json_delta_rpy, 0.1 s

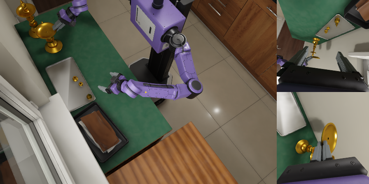R 614 -234 289, 80 -16 -58, 57 -12 82, 7. L 534 214 259, 29 -76 -58, 93 36 0, 93. Base. Camera 752 721 1335, -28 -30 -91, -83 56 7

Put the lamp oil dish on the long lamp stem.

{"right": {"position": {"x": -0.2, "y": -12.0, "z": -1.1}, "grip": 0.00}}
